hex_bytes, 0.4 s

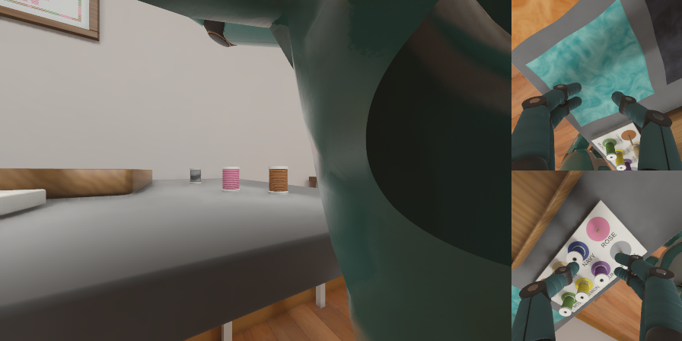R -264 -74 89, 0 100 0, 95 0 -31, 51, tips 0 -34 146, 12 34 147, -12 34 147. L -651 -84 -56, 0 100 1, 14 -1 99, 43, tips 0 31 145, 12 -30 146, -12 -30 147. Base. Head -43 0. Camera 37, 0 0 100, 100 0 0

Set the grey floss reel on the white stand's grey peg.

C2B79881A80080080097A800800800800800800800800800800800800800800800A73800800800800800800800800800800800800800800
